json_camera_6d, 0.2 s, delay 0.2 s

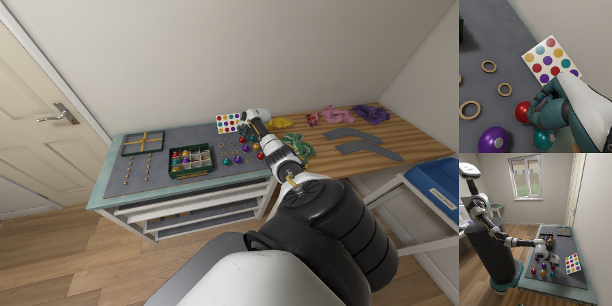R 80 -105 948, 0 65 76, -61 -60 52, 0, tips 15 37 124, 16 58 126, 6 44 72, -10 40 63, -21 39 57. Base. Head -42 49. Camera 717, 0 -66 -75
{"arm": {"position": [0.080, -0.105, 0.948], "rotation": [-0.795, 0.459, -0.397, -0.607, -0.604, 0.517], "gripper": 0.000, "thumb": [0.015, 0.037, 0.124], "index": [0.016, 0.058, 0.126], "middle": [0.006, 0.044, 0.072], "ring": [-0.010, 0.040, 0.063], "little": [-0.021, 0.039, 0.057]}, "base": [0.000, 0.000, 0.000], "head": [-0.732, 0.851]}

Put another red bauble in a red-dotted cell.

{"arm": {"position": [0.079, -0.119, 0.930], "rotation": [-0.795, 0.459, -0.397, -0.607, -0.602, 0.519], "gripper": 0.000, "thumb": [0.016, 0.050, 0.120], "index": [0.018, 0.046, 0.121], "middle": [0.006, 0.044, 0.067], "ring": [-0.010, 0.040, 0.058], "little": [-0.021, 0.039, 0.054]}, "base": [0.000, 0.000, 0.000], "head": [-0.732, 0.851]}
